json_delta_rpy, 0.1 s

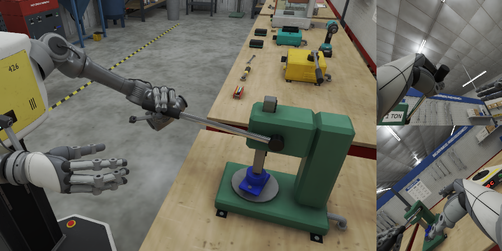R 549 -157 1186, 61 77 -16, 79 -59 18, 104, tips 9 -10 133, 25 112 135, 7 113 135, -11 113 131. L 584 25 1187, 43 -90 10, -11 -16 -98, 4, tips 18 -45 131, 22 -64 136, 8 -65 135, -11 -47 60. Camera 830 -504 1530, -26 79 -55, 95 31 0

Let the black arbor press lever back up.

{"left": {"position": {"x": 5.3, "y": 0.0, "z": 19.5}, "rotation": {"roll": -0.1, "pitch": 4.2, "yaw": 0.2}, "grip": 0.00}}
